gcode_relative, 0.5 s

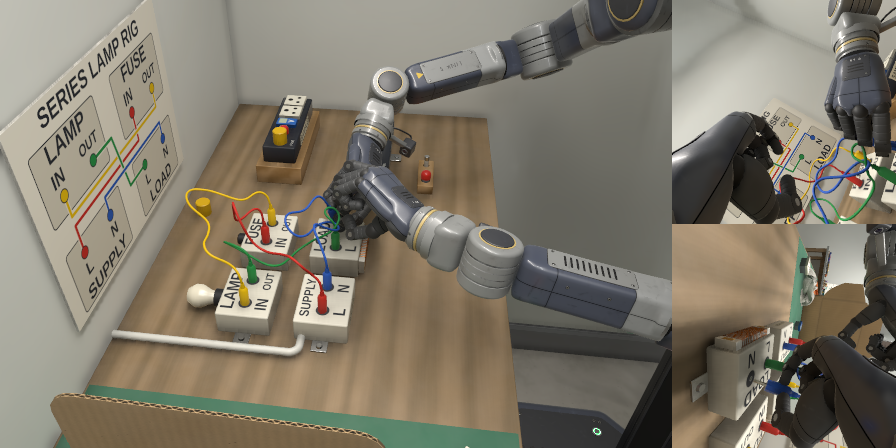R 511 -120 77, 68 39 -62, -50 87 0, 2, tips 16 34 107, 21 56 109, 7 46 62, -10 43 56, -22 42 50. L 484 -20 174, 83 -20 -52, -32 59 -74, 15, tips 17 -26 106, 18 -68 108, 6 -43 74, -10 -40 66, -21 -39 59. Base. Camera 383 653 698, 12 -77 -63, -99 -14 -1

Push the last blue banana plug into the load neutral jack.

T1 G91 G1 X0.3 Y1.3 Z-5.5 A0.0 B0.0 C0.0 S0.0
T2 G91 G1 X0.0 Y0.0 Z0.0 A0.0 B0.0 C0.0 S15.0
